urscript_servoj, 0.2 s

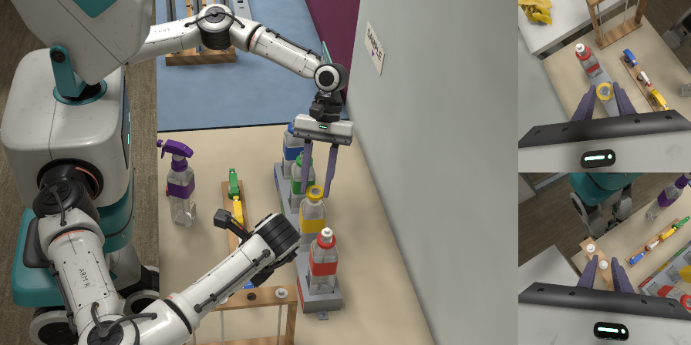R joints 101 76 -94 112 124 -99 -95, 308 -290 268, -34 34 -88, 71 71 0, 32. L joints 100 9 -108 54 136 -73 -77, 549 -29 240, -16 -45 -88, -92 39 -3, 41. Torso joints 346. Base. Camera 268 -1012 1241, 11 72 -68, 99 -13 2
servoj([1.7608, 1.3272, -1.6433, 1.9564, 2.1559, -1.7225, -1.6619]) # right
rq_move(191) # right
servoj([1.7486, 0.1599, -1.8935, 0.9402, 2.3664, -1.2745, -1.3462]) # left
rq_move(174) # left
set_torso([0.346])
set_base([0.000, 0.000, 0.0000])

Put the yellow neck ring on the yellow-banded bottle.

servoj([1.7609, 1.3278, -1.6429, 1.9569, 2.1568, -1.7225, -1.6615]) # right
servoj([1.7361, 0.1412, -1.8936, 0.9046, 2.3685, -1.2983, -1.3455]) # left
rq_move(190) # left
